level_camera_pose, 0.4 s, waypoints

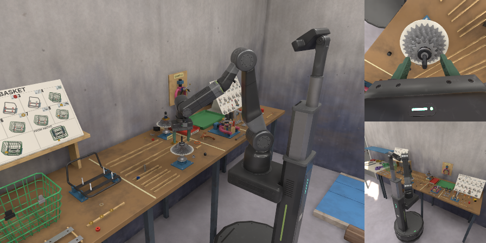R -12 658 1346, -4 99 15, -97 0 -25, 67. Base. Camera 812, 0 38 93, 100 1 0
R497665586496599515403500475067 B500500500

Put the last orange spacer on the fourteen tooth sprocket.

R498653589496599515403500476067
